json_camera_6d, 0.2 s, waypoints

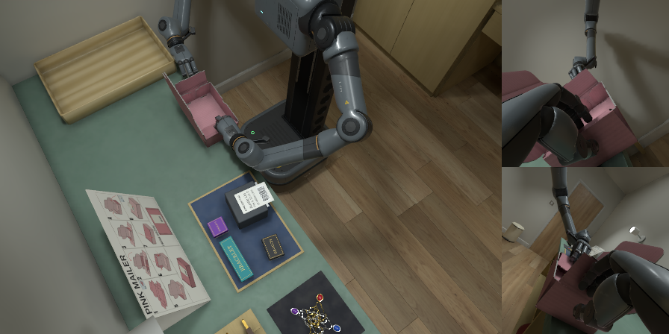R -230 -358 1521, 24 83 50, 33 42 -85, 22, tips 17 28 123, 25 68 125, 6 67 124, -13 40 67. L -96 -144 1435, -28 1 96, 49 86 13, 27, tips 17 -25 123, 25 -68 124, 6 -68 125, -13 -40 66. Base. Camera 2063, -1 -45 -90
{"right": {"position": [-0.230, -0.358, 1.521], "rotation": [0.915, -0.365, 0.171, 0.326, 0.421, -0.847], "gripper": 0.022, "thumb": [0.017, 0.028, 0.123], "index": [0.025, 0.068, 0.125], "middle": [0.006, 0.067, 0.124], "ring": [-0.013, 0.040, 0.067]}, "left": {"position": [-0.096, -0.144, 1.435], "rotation": [0.828, -0.504, 0.247, 0.487, 0.864, 0.130], "gripper": 0.027, "thumb": [0.017, -0.025, 0.123], "index": [0.025, -0.068, 0.124], "middle": [0.006, -0.068, 0.125], "ring": [-0.013, -0.040, 0.066]}, "base": [0.000, 0.000, 0.000]}

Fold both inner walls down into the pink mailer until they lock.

{"right": {"position": [-0.226, -0.341, 1.506], "rotation": [0.877, -0.436, 0.203, 0.405, 0.442, -0.800], "gripper": 0.027, "thumb": [0.017, 0.026, 0.123], "index": [0.025, 0.068, 0.125], "middle": [0.006, 0.071, 0.125], "ring": [-0.013, 0.040, 0.067]}, "left": {"position": [-0.095, -0.141, 1.437], "rotation": [0.827, -0.506, 0.244, 0.490, 0.863, 0.125], "gripper": 0.026, "thumb": [0.017, -0.025, 0.123], "index": [0.025, -0.068, 0.124], "middle": [0.006, -0.066, 0.124], "ring": [-0.013, -0.040, 0.066]}, "base": [0.000, 0.000, 0.000]}
